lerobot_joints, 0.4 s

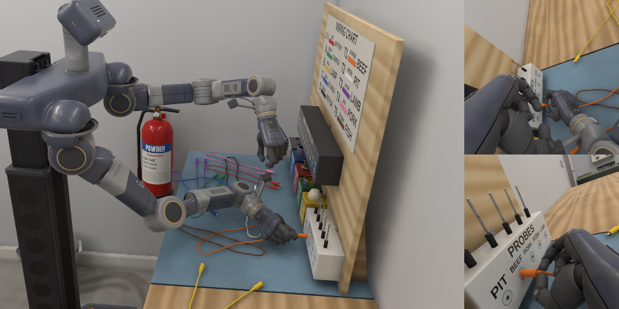R joints -18 50 -46 37 136 90 -17, 679 -88 46, 88 -20 -44, -9 -96 26, 0, tips 16 37 105, 19 54 108, 7 45 63, -10 43 56, -22 41 51. L joints 19 93 -72 65 97 -75 -20, 568 2 233, -1 3 -100, -40 92 3, 10, tips 18 -29 106, 18 -64 108, 6 -43 74, -10 -40 66, -21 -39 60. Torso joints 559. Base. Camera 468 -1156 786, 0 91 -41, 100 3 7
{"right_j1.pos": -18.0, "right_j2.pos": 50.1, "right_j3.pos": -45.7, "right_j4.pos": 36.5, "right_j5.pos": 135.5, "right_j6.pos": 90.2, "right_j7.pos": -17.0, "right_grip.pos": 0, "right_thumb_x.pos": 16.0, "right_thumb_y.pos": 37.4, "right_thumb_z.pos": 105.1, "right_index_x.pos": 18.9, "right_index_y.pos": 54.1, "right_index_z.pos": 108.2, "right_middle_x.pos": 6.7, "right_middle_y.pos": 45.2, "right_middle_z.pos": 63.1, "right_ring_x.pos": -9.9, "right_ring_y.pos": 43.2, "right_ring_z.pos": 55.8, "right_little_x.pos": -21.6, "right_little_y.pos": 41.3, "right_little_z.pos": 50.7, "left_j1.pos": 18.9, "left_j2.pos": 93.2, "left_j3.pos": -71.9, "left_j4.pos": 65.4, "left_j5.pos": 97.1, "left_j6.pos": -74.7, "left_j7.pos": -20.0, "left_grip.pos": 10, "left_thumb_x.pos": 17.6, "left_thumb_y.pos": -29.0, "left_thumb_z.pos": 106.0, "left_index_x.pos": 18.0, "left_index_y.pos": -64.2, "left_index_z.pos": 107.8, "left_middle_x.pos": 6.4, "left_middle_y.pos": -43.3, "left_middle_z.pos": 74.1, "left_ring_x.pos": -10.0, "left_ring_y.pos": -40.2, "left_ring_z.pos": 66.2, "left_little_x.pos": -21.4, "left_little_y.pos": -39.4, "left_little_z.pos": 59.6, "t1.pos": 559.4, "forward.pos": 0.0, "left.pos": 0.0, "turn_left.pos": 0.0}

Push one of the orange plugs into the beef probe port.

{"right_j1.pos": -16.7, "right_j2.pos": 49.6, "right_j3.pos": -47.8, "right_j4.pos": 38.6, "right_j5.pos": 136.6, "right_j6.pos": 90.8, "right_j7.pos": -17.3, "right_grip.pos": 0, "right_thumb_x.pos": 19.0, "right_thumb_y.pos": 49.4, "right_thumb_z.pos": 98.9, "right_index_x.pos": 21.9, "right_index_y.pos": 41.3, "right_index_z.pos": 100.0, "right_middle_x.pos": 6.7, "right_middle_y.pos": 44.2, "right_middle_z.pos": 65.1, "right_ring_x.pos": -9.9, "right_ring_y.pos": 42.2, "right_ring_z.pos": 57.8, "right_little_x.pos": -21.6, "right_little_y.pos": 40.3, "right_little_z.pos": 51.7, "left_j1.pos": 18.8, "left_j2.pos": 93.2, "left_j3.pos": -71.9, "left_j4.pos": 65.3, "left_j5.pos": 97.1, "left_j6.pos": -74.7, "left_j7.pos": -20.2, "left_grip.pos": 11, "left_thumb_x.pos": 17.6, "left_thumb_y.pos": -29.1, "left_thumb_z.pos": 106.0, "left_index_x.pos": 17.8, "left_index_y.pos": -63.8, "left_index_z.pos": 107.2, "left_middle_x.pos": 5.7, "left_middle_y.pos": -43.4, "left_middle_z.pos": 74.2, "left_ring_x.pos": -10.0, "left_ring_y.pos": -40.1, "left_ring_z.pos": 66.3, "left_little_x.pos": -21.2, "left_little_y.pos": -39.5, "left_little_z.pos": 59.6, "t1.pos": 559.7, "forward.pos": 0.0, "left.pos": 0.0, "turn_left.pos": 0.0}
